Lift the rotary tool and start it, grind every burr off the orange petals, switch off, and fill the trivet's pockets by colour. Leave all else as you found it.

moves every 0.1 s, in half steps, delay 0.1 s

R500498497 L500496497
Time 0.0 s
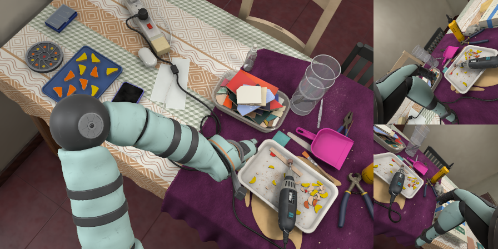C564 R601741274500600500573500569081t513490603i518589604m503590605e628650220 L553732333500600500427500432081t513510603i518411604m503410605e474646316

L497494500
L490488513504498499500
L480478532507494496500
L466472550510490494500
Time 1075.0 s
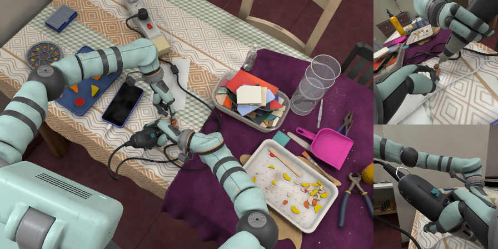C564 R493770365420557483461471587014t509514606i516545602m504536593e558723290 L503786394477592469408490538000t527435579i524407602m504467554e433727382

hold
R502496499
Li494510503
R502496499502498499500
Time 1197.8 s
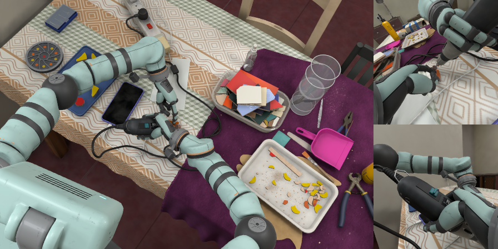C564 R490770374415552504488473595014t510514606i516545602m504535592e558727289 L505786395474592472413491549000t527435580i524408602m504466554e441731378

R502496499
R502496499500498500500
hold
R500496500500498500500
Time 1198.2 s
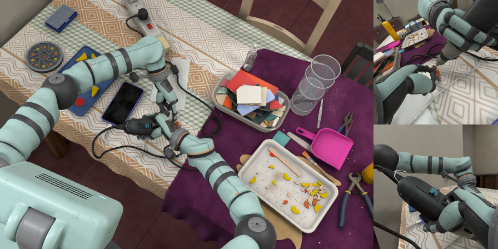C564 R490770374415552503487473595014t510514606i516545602m504535592e558727289 L505786395474592472413491549000t527435580i524408602m504466554e440731378

hold
R502496499500496500500 Li494511503
hold
hold
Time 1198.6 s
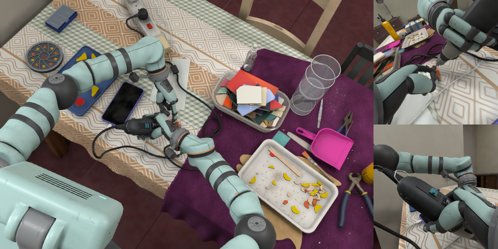C564 R490770373415552502486473595014t510514606i516545602m504535592e557727289 L505786395474592472413491549000t527435580i524408602m504466554e440731378

hold
hold
R502496499502498499500
hold
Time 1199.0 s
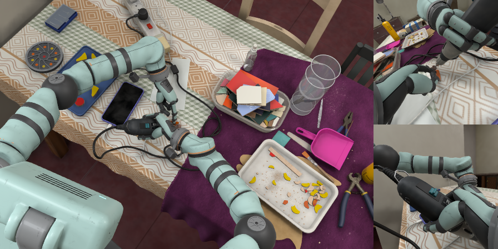C564 R490770373415552502486473595014t510514606i516545602m504535592e557727289 L505786395474592471413491549000t527435580i524408602m504466554e440731378

R502496499500496500500
hold
hold
hold
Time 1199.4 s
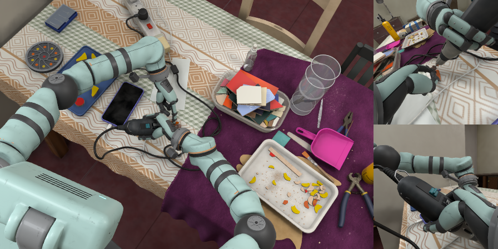C564 R491770373415552501484473595014t510514606i516545602m504535592e557727290 L505786396474592472413491548000t527435580i524408602m504466554e440731378

hold
hold
R502496499500496500500 Li494511502
hold
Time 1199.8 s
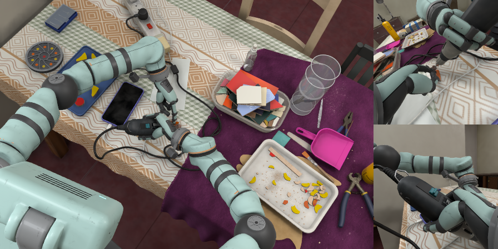C564 R491770373415552501484473595014t510514606i516545602m504535592e557727290 L505786396474592472413491548000t527435580i524408602m504466554e440731378

hold
Li494512503
R500498497 Li494511503
hold
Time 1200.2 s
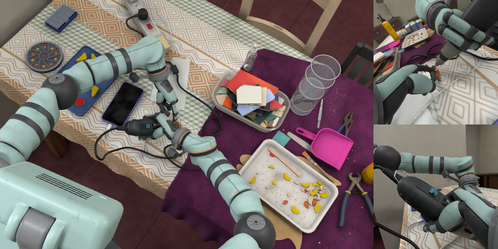C564 R491770373415552499483473595014t510514606i516545602m504535592e557726290 L505786395474592472413491549000t527435580i524408601m504466554e441731378

R502496499500496500500
Li494511504
hold
hold
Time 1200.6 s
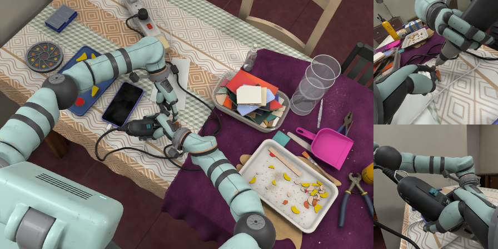C564 R491770373415552498482473595014t510514606i516545602m504535592e557726290 L505786395474592472413491549000t527435580i524408601m504466554e440731378

hold
R500496497502498499500 Li494512503
hold
R502496499500498500500
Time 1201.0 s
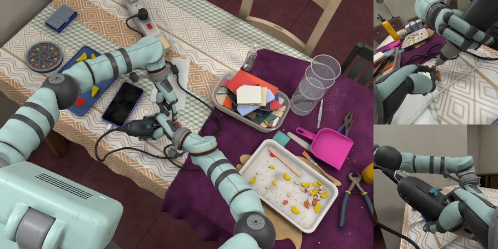C564 R491770372415553498482473595014t510514606i516545602m504535592e557726290 L505786396474592472413491549000t527435580i524408602m504466554e440731378

hold
R500498500500496500500
Li494511503
R502496499
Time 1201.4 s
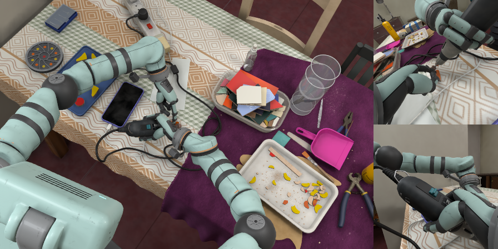C564 R491770372415553497480473594014t510514606i516545602m504535592e557726290 L505786395474592471413491548000t527435580i524408602m504466554e440731378

hold
hold
R500496500500498500500
hold
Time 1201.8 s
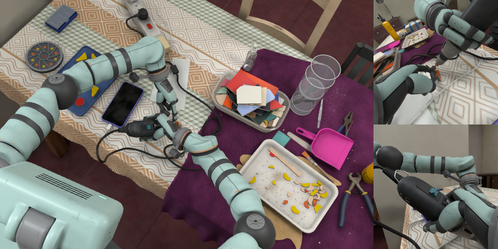C564 R491770372415552497480473594014t510514606i516545602m504535592e557726290 L505786395474592471413491548000t527435580i524408602m504466554e440731378

hold
hold
R502496499500498500500
hold
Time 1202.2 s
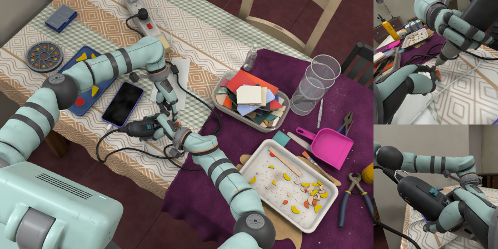C564 R491770372415552497480473594014t510514606i516545602m504535592e557726290 L505786395474592471413491548000t527435580i524408602m504466554e440731378

Li494510503
hold
R500496500500498500500
R502496499
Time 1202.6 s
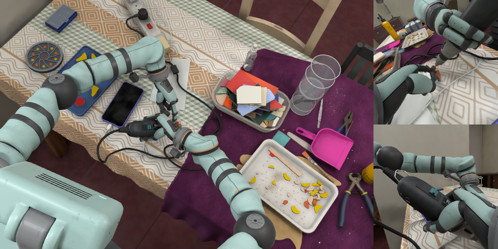C564 R491770372415552496479473594014t510514606i516545602m504535592e557726290 L505786396474592472413491549000t527435580i524408602m504466554e440731378

hold
R500496497502496499500
hold
R500496500500498500500
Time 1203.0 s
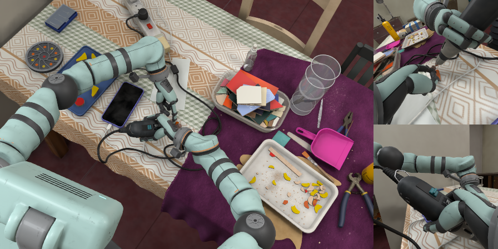C564 R491770372415553495478473594014t510514606i516545602m504535592e557725290 L505786396474592472413491549000t527435580i524408602m504466554e440731378

hold
hold
R502498499
Li494511503
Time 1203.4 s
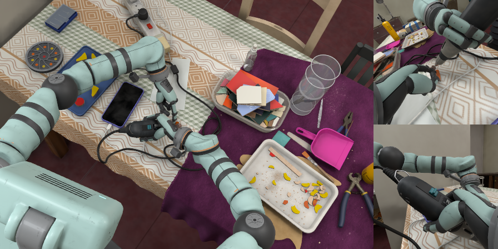C564 R491770372415553495478474594014t510514606i516545602m504535592e557725291 L505786396474592472413491549000t527435580i524408602m504466554e440731378

hold
hold
R500496500500498500500
hold
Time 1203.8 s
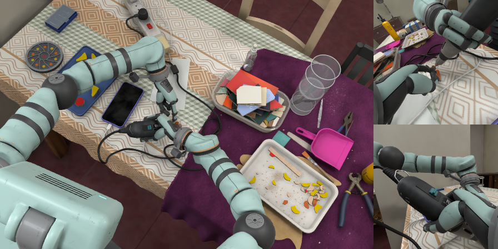C564 R492770372415552495478473594014t510514606i516545602m504535592e557725291 L505786396474592472413491549000t527435580i524408602m504466554e440731378

R502496499
hold
hold
hold
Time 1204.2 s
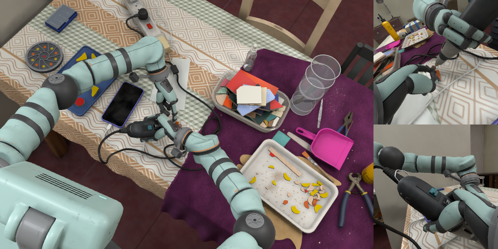C564 R492770372415552495478474594014t510514606i516545602m504535592e557725290 L505786396474592472413491549000t527435580i524408602m504466554e440731378

hold
hold
hold
R501496502500498500500
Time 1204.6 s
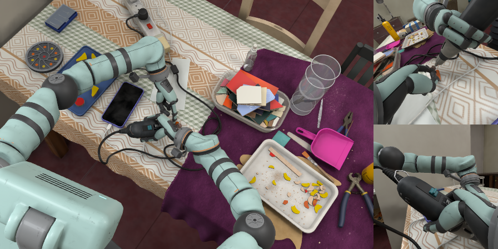C564 R492770372415552495478474594014t510514606i516545602m504535592e557725290 L505786396474592472413491549000t527435580i524408602m504466554e440731378

hold
hold
hold
hold
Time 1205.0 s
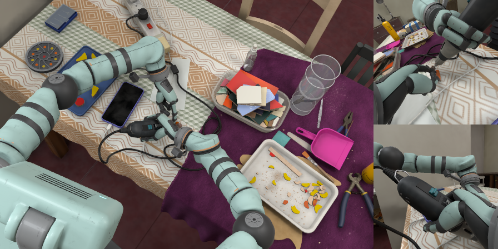C564 R492770372415552494477474594014t510514606i516545602m504535592e556725291 L505786396474592472413491549000t527435580i524408602m504466554e440731378

hold
hold
hold
hold
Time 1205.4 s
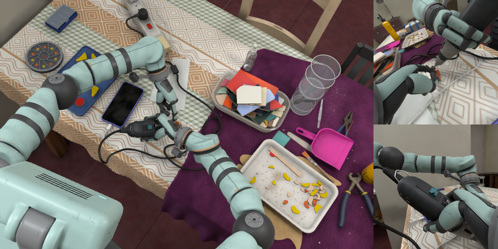C564 R492770372415552494477474594014t510514606i516545602m504535592e556725291 L505786396474592472413491549000t527435580i524408602m504466554e440731378

hold
hold
Li494510503
hold
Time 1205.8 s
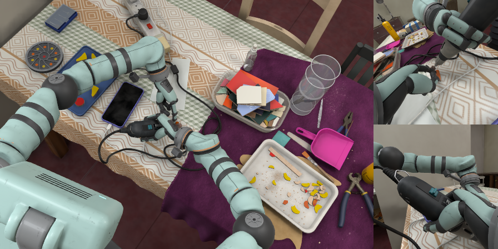C564 R492770372415552494477474594014t510514606i516545602m504535592e556725291 L505786396474592472413491549000t527435580i524408602m504466554e440731378

hold
hold
hold
hold
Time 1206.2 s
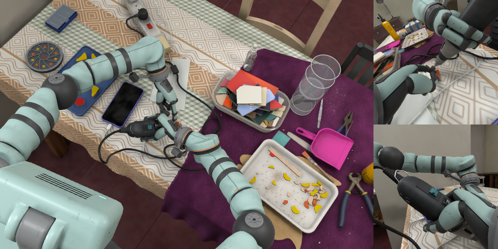C564 R492770372415552494477474594014t510514606i516545602m504535592e556725291 L505786396474592472413491549000t527435580i524408602m504466554e440731378

hold
R500498500
hold
hold
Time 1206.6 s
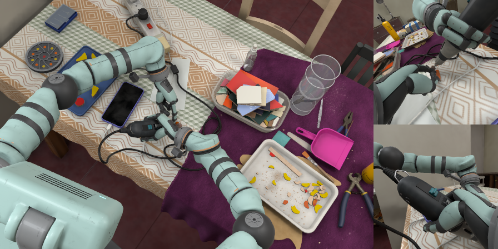C564 R492770372415552494477474594014t510514606i516545602m504535592e556725291 L505786396474592472413491549000t527435580i524408602m504466554e440731378

hold
R502496499
R503494500
R503494500502496499500
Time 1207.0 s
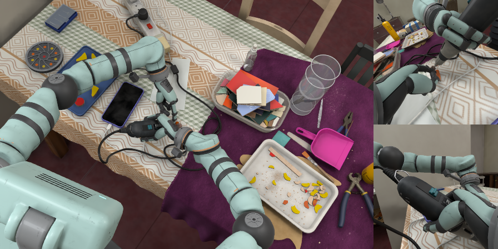C564 R492770372415552494477474594014t510514606i516545602m504535592e556725291 L505786396474592472413491549000t527435580i524408602m504466554e440731378

hold
R502496499
hold
hold
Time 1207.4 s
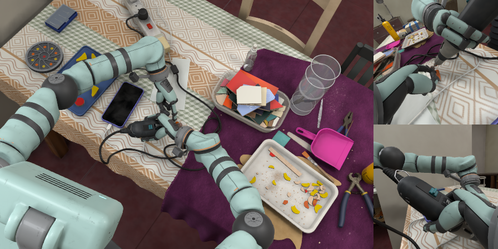C564 R492770372415553493476473593014t510514606i516545602m504535592e556725291 L505786396474592472413491549000t527435580i524408602m504466554e440731378

Li494511503
hold
hold
hold
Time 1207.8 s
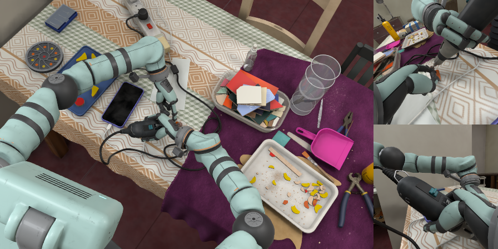C564 R492770372415553493476473593014t510514606i516545602m504535592e556725291 L505786396474592472413491549000t527435580i524408602m504466554e440731378

hold
hold
hold
hold
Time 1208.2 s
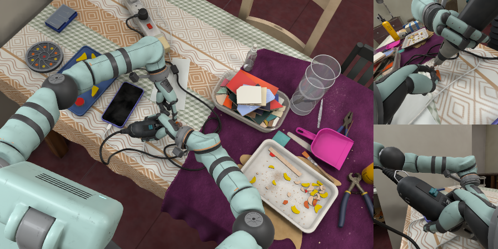C564 R492770372415553493476473593014t510514606i516545602m504535592e556725291 L505786396474592472413491549000t527435580i524408602m504466554e440731378

hold
Li494511502
R503496500
hold
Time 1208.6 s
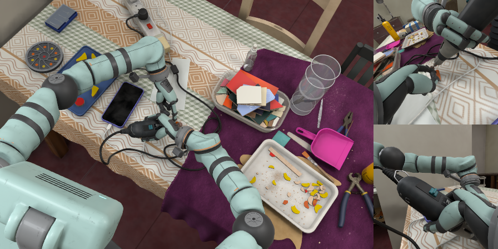C564 R492770372415553493476473593014t510514606i516545602m504535592e556725291 L505786396474592472413491549000t527435580i524408602m504466554e440731378

R500496500500498500500
Li494510503
hold
hold
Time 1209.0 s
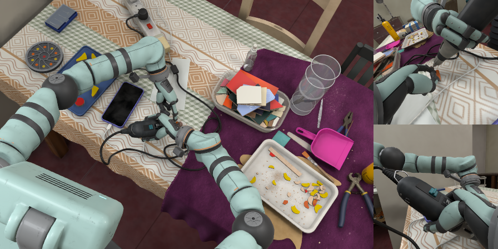C564 R492770372415553493476473593014t509514606i516545602m504535592e556725291 L505786395474592472413491549000t527435580i524408601m504466554e440731378

R502496499
Li494510504
hold
R502496499500498500500 Li494511504
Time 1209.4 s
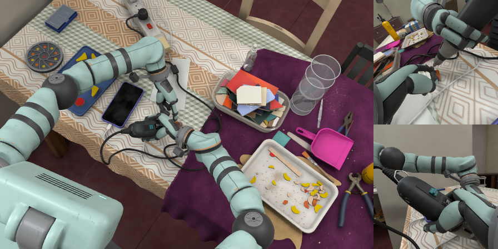C564 R493770372415553493476473593014t509514606i516545602m504535592e556725291 L505786396474592472413491549000t527435580i524407602m504466554e440731378

hold
Li494512503
hold
hold
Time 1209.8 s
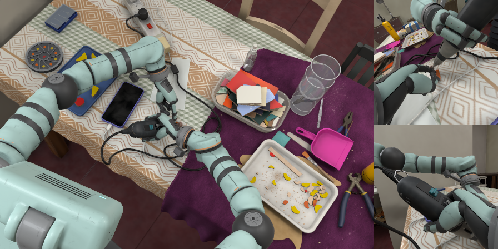C564 R493770372415553492475473593014t509514606i516545602m504535592e556725291 L505786396474592472413491549000t527435580i524408602m504466554e440731378

R500496500500498500500
hold
R502496499
R502496499500498500500
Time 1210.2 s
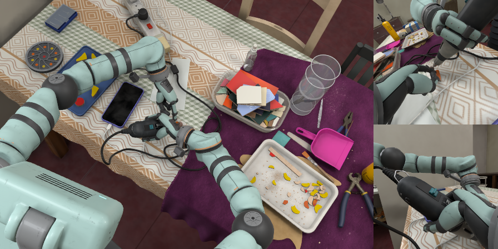C564 R493770372415552492475473593014t509514606i516545602m504535592e556725291 L505786395474592471413491549000t527435580i524408602m504466554e440731378

hold
hold
R502496499500498500500 Li494511503
hold
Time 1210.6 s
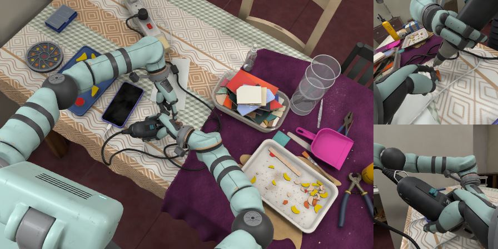C564 R493770372415552492474474593014t509514606i516545602m504535592e556725291 L505786395474592471413491549000t527435580i524408602m504466554e440731378

R502496499502498499500
hold
R502496499500498500500
Li495510503
